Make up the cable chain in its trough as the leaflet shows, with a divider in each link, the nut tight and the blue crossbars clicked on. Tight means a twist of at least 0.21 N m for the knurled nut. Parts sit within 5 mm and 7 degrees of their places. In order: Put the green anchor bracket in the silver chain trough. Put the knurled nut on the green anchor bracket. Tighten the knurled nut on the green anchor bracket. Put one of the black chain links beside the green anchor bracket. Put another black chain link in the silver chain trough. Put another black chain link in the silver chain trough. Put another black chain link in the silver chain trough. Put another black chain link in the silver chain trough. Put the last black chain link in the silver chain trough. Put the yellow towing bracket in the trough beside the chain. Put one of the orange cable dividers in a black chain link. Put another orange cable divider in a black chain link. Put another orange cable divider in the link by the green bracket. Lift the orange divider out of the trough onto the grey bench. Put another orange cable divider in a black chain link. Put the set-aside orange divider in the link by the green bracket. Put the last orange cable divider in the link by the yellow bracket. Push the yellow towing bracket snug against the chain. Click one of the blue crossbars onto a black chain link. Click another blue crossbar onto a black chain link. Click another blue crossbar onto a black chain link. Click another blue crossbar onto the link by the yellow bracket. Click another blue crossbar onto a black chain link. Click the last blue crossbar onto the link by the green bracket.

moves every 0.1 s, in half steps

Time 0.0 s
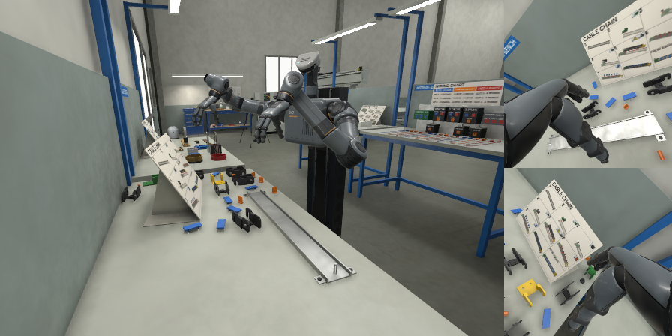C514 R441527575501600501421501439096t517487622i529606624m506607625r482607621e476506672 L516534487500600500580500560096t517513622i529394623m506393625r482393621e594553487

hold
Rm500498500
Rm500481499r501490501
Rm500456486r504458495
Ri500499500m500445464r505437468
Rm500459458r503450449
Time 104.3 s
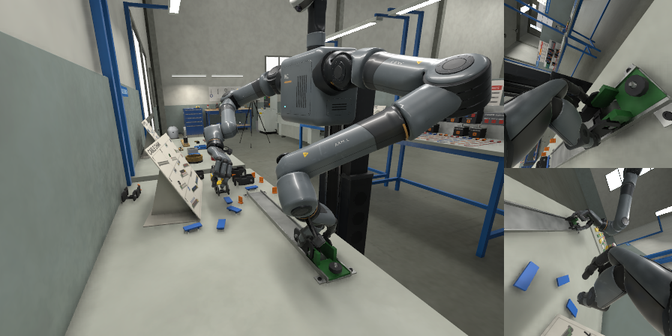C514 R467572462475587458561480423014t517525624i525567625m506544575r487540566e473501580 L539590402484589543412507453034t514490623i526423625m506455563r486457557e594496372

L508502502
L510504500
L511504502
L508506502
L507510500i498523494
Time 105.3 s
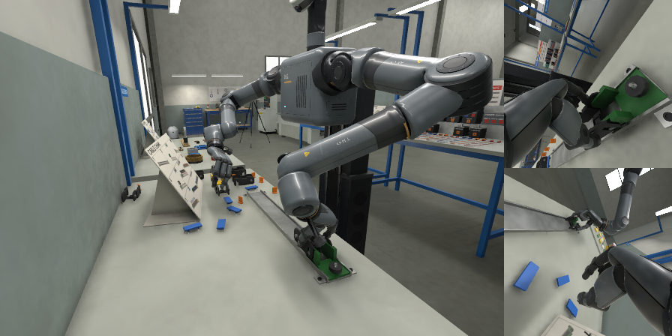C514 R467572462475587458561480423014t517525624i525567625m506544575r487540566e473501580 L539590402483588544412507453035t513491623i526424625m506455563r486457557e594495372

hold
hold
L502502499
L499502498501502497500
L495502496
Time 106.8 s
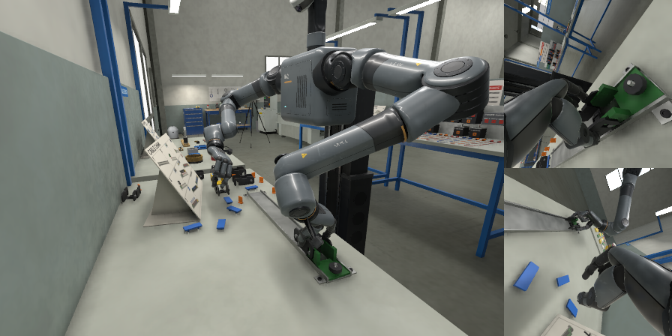C514 R468572462475587458561480423014t517525624i525567625m506544575r487540566e473501580 L538590401485589544412508453033t514487623i527420625m506455563r486457557e593497372

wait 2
L500502500
L503502501
L508502502
L511504502
L512504504
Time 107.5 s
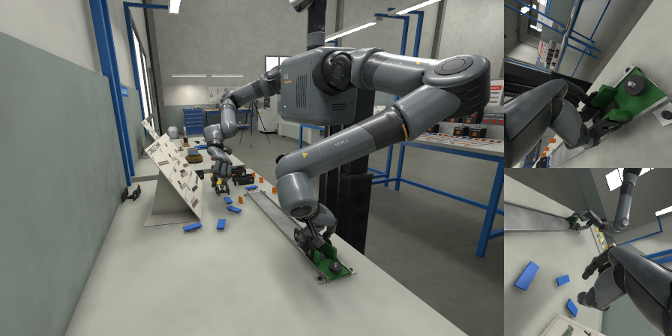C514 R467572462475587458561480423014t517525624i525567625m506544575r487540566e473501580 L539590402484589544412508453034t513489623i526422625m506455563r486457557e594496372

L514506503500500500500
L511508502t506471496i498524494
L508510502
L502500499500500500500
hold
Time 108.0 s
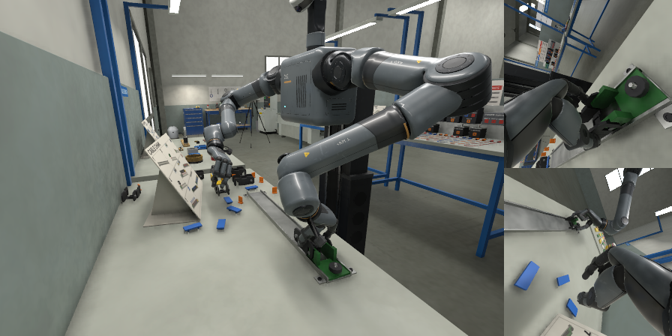C514 R467572462475587458561480423014t517525624i525567625m506544575r487540566e473501580 L539590402483589543412507452035t513491623i526424625m506455563r486457557e594495372

hold
hold
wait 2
L502502499
L498502497501502497500
R500500500 L492502496
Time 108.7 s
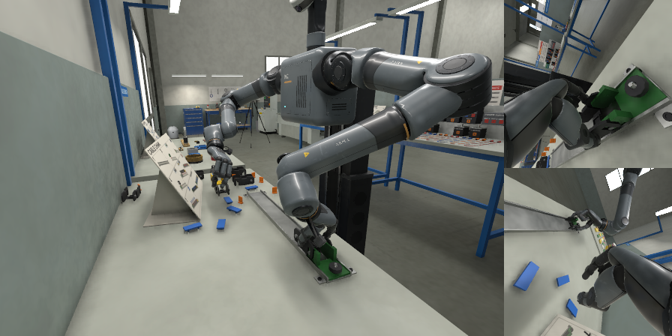C514 R467572462475587458561480423014t517525624i525567625m506544575r487540566e473501580 L539590402484589544412507453034t513490623i526423625m506455563r486457557e594496372

L489502495
L487504495
L487506495
L489506495t505477496i498529493
L499500498500500500500
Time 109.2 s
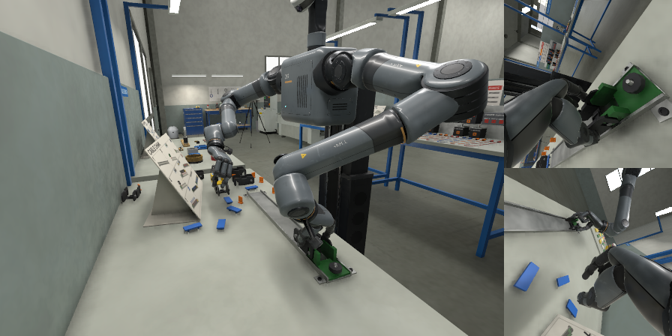C514 R468571462475587458561480423014t517525624i525567625m506544575r487540566e473501580 L538590401485589544412508453032t514485623i527418625m506455563r486457557e593498372

hold
hold
hold
hold
hold
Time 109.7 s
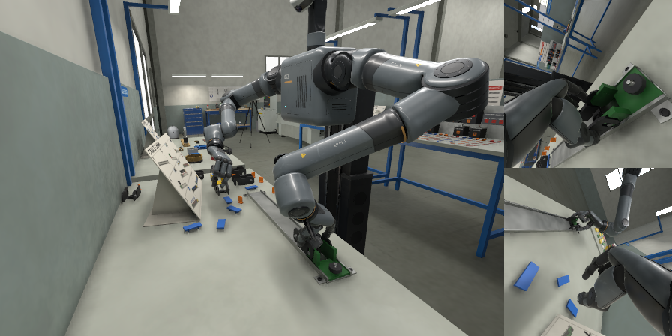C514 R467572462475587458561480423014t517525624i525567625m506544575r487540566e473501580 L538590401485589544412508453032t514486623i527419625m506455563r486457557e593497372

L499502498
L503502501
L506502501
L509502503
L512504504
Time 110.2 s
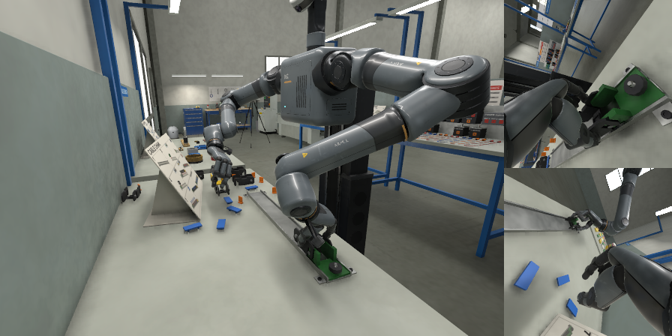C514 R467572462475587458561480423014t517525624i525567625m506544575r487540566e473501580 L539590401484589544412508453034t514489623i526422625m506455563r486457557e594496372

R502500499 L514504503t505474496
L517504503
L515506504
L511508502t506470496i498522494
L502500499500500500500
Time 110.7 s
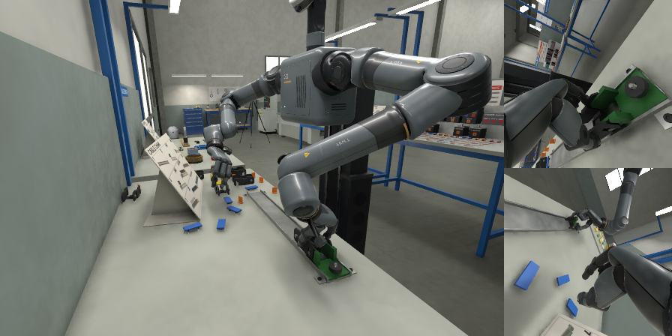C514 R467572462475587458561480423014t517525624i525567625m506544575r487540566e473501580 L540590402484589543412507453035t513492623i526425625m506455563r486457557e594495372

hold
hold
L504500499
hold
hold
L504498499t504482499i499514498
